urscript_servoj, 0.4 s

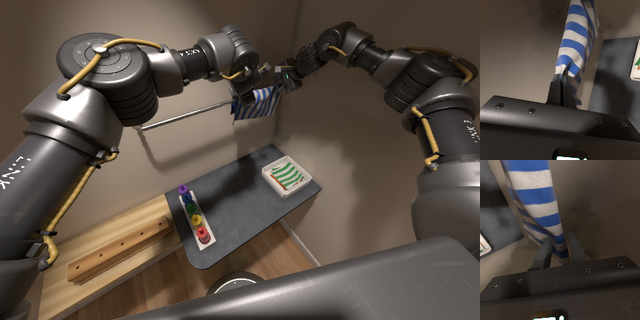R joints 101 37 -92 66 -53 -1 9, 789 -310 455, 67 25 -70, 65 26 71, 31. L joints 108 -17 -102 53 -59 -19 81, 714 -150 468, 75 -19 -63, -66 -25 -71, 2. Torso joints 879. Base. Head -11 49. Camera 125 -16 773, 65 -13 -75, -20 -98 0
servoj([1.7550, 0.6520, -1.6038, 1.1464, -0.9213, -0.0169, 0.1505]) # right
rq_move(183) # right
servoj([1.8763, -0.3032, -1.7878, 0.9296, -1.0215, -0.3320, 1.4054]) # left
rq_move(250) # left
set_torso([0.879])
set_base([0.000, 0.000, 0.0000])
set_head([-0.1993, 0.8512])

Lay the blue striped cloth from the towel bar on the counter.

servoj([1.7459, 0.6400, -1.6069, 1.1213, -0.9099, -0.0107, 0.1396]) # right
rq_move(208) # right
servoj([1.8703, -0.3063, -1.7926, 0.9132, -1.0170, -0.3241, 1.3956]) # left
rq_move(255) # left
set_base([0.000, 0.000, -0.0004])
